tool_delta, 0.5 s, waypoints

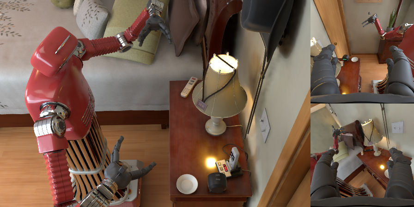R -145 983 593, 48 19 85, 76 40 -52, 126, tips 18 -74 147, 18 74 147, -18 74 147, -18 -74 147. L -71 968 1218, -1 17 -99, -100 4 1, 126, tips 18 74 147, 18 -74 147, -18 -74 147, -18 74 147. Camera 2263, -6 76 64, 100 7 0

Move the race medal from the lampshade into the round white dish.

R534485493 L538497493
